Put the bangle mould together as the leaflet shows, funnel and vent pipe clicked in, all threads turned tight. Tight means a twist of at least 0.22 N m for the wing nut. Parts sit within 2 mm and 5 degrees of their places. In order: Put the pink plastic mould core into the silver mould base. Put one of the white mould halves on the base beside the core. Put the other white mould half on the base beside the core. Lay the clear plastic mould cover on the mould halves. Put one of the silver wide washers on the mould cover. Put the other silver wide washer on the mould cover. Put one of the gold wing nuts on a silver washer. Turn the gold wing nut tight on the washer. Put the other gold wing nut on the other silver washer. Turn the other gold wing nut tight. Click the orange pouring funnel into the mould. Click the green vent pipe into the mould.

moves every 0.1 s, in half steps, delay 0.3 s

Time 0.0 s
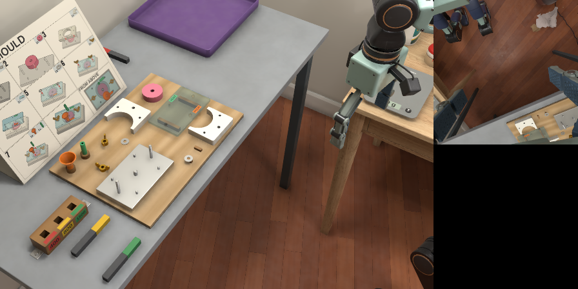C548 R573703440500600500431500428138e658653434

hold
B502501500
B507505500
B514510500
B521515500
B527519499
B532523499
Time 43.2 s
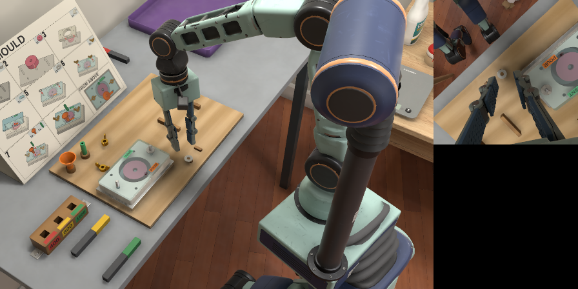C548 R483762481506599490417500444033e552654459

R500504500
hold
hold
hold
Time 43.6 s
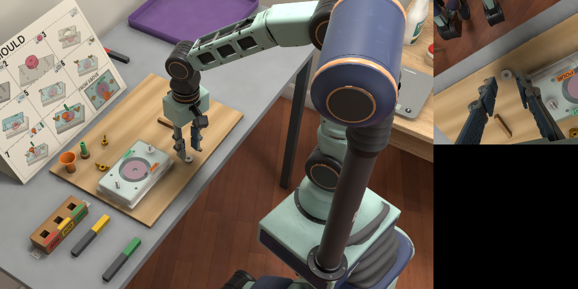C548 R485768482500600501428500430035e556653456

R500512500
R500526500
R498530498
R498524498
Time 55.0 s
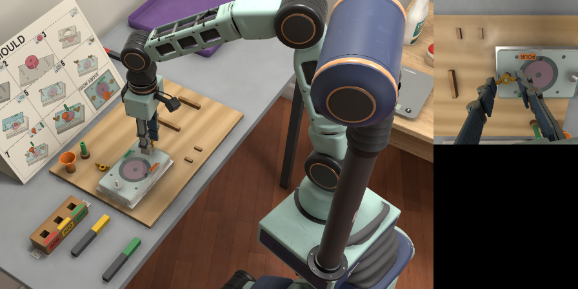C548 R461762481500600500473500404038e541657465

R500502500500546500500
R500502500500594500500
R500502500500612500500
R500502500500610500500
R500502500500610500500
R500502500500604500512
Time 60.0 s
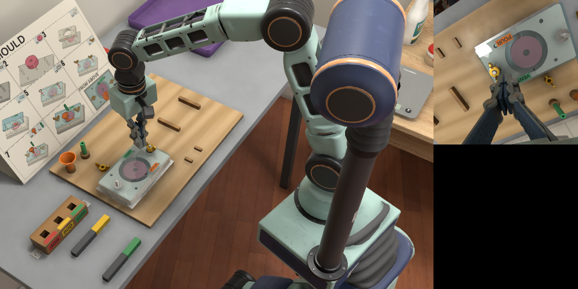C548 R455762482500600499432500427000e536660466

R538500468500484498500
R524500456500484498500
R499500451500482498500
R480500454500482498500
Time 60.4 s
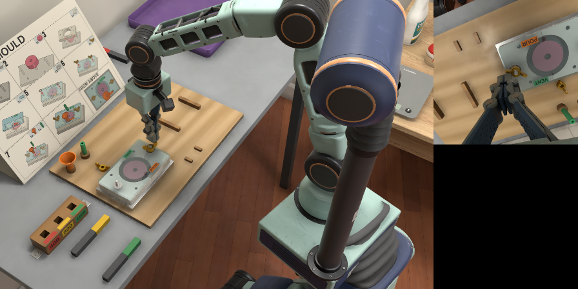C548 R464762486499600500441499419000e543657465

R464502465498484500500
R451502487500484500500
R453500512500484500500e462518528
R458500529500484502500
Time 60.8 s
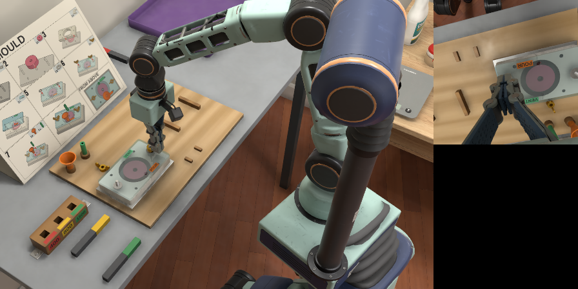C548 R464762475500600500454500411000e543657462

R478500545500484502500
R499500549500484500500
R520500544500484500500
R536502535500484500500
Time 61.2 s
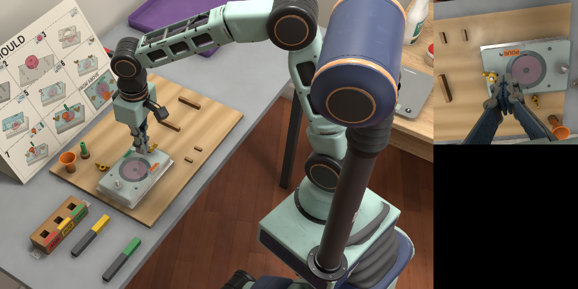C548 R455763479500600500465500406000e536660468

R547500510500484500500
R548500490500484500500
R542500471500484498500
R524500458500484498500
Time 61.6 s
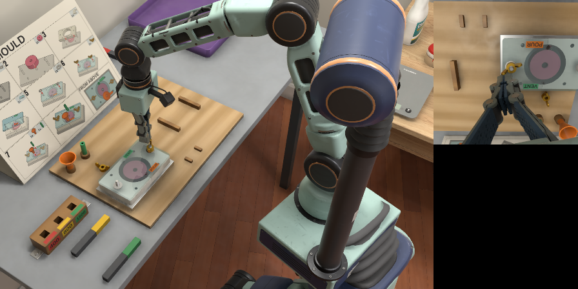C548 R459763486500600500475500403000e539659469

R501502451500484500500
R484502452500484500500
R463500467500484500500
R452500485498484500500
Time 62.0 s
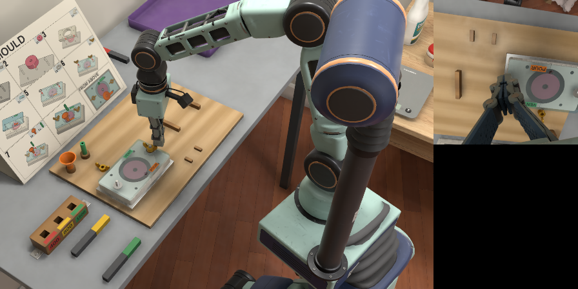C548 R467763481500600500488500401000e546656464

R450500507498482500500
R459500527500482500500
R478502543500484502500
R495502548500486502500
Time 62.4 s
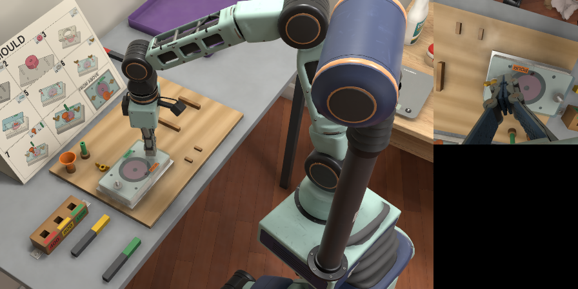C548 R459763475500600500501500400000e539659467

R507500542
R512500524
R501500504502500500500
R487500492502498500522
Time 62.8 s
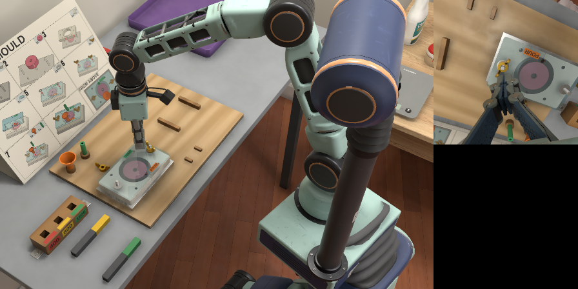C548 R455763483500600500512500401000e537660471

R488500477500490500500
R497500469500480500540
R507500473500464500540
R515502482500446500533
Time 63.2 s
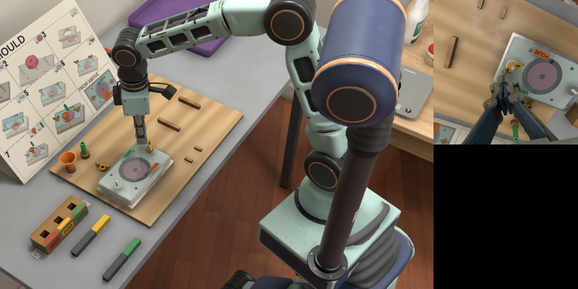C548 R455763484500600500514500401000e536661471

R525502498500422500500
R529500507500402500487
R523500510500392500500
R513502508500396498500
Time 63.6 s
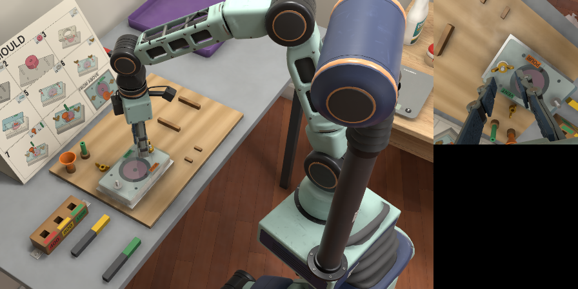C548 R456763479500600500539500408045e538660470

R503500505500436498500
R500500502500478500500
R500500500
hold
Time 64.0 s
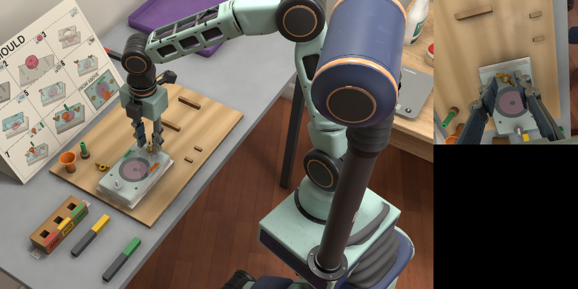C548 R461763481500600500592500460032e542659472

hold
hold
R500500500500542500490
R500500500500586500500
R500500500500600500500
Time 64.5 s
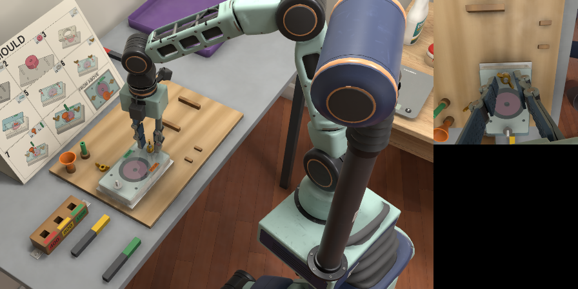C548 R461763481500600500595500469032e542659472

R500500500500602500500
R500500500500602500500
R500500500500594500500
R500500500500560500500
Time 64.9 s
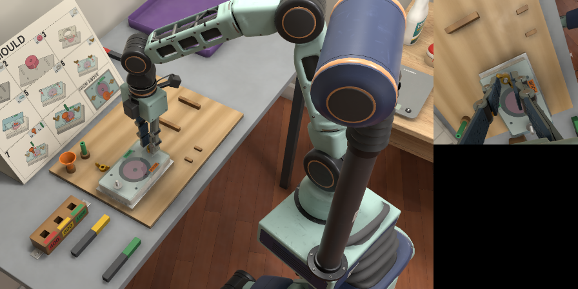C548 R461763481500600500562500421022e541658469

hold
hold
hold
R500500500500502500506
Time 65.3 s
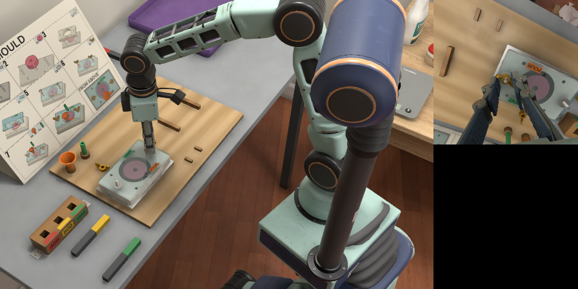C548 R461763481500600500513500401024e541658468

hold
hold
hold
hold
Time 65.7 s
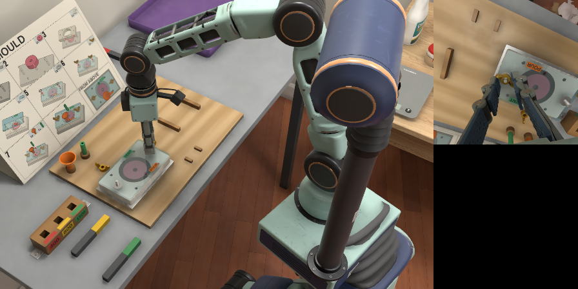C548 R461763481500600500512500401026e541658468

hold
R500474500
R491450496500502500500
R448452487500514500500
R405476477500530500500
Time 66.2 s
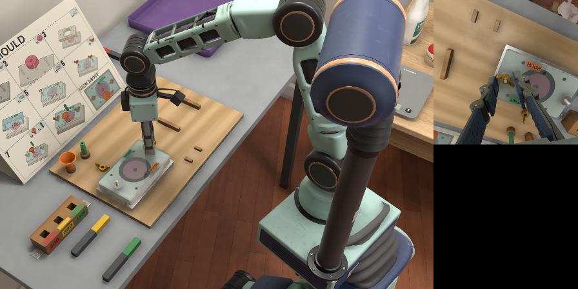C548 R461763481500600500511500401030e541658468

R387514472498542500500
R393540473500546500500
R417556477500538500500
R442556483500528502500
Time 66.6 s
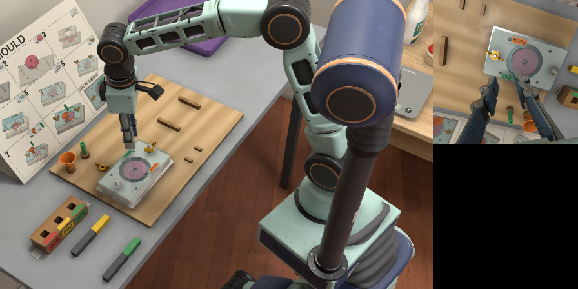C548 R447755477500600500496500400030e535661468

R471536493501516504500
R488518498
R498504500
hold
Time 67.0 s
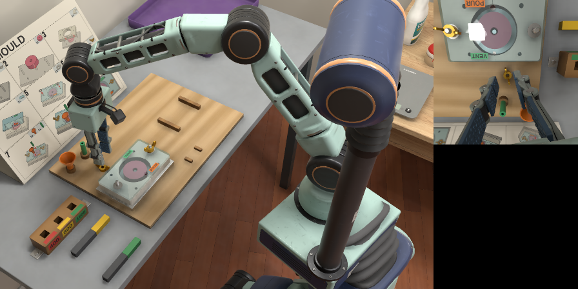C548 R431766473501600500470500405030e516672470

hold
hold
R500520500500498500500
R500540502
R500546502498498500500e489514514
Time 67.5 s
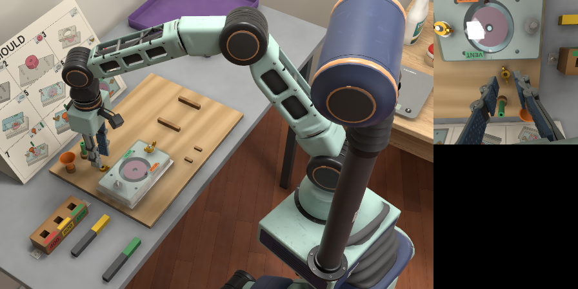C548 R431767473500600500470500405030e516672470

R500536500e492512513
R500520500500500500500e495506505
hold
hold
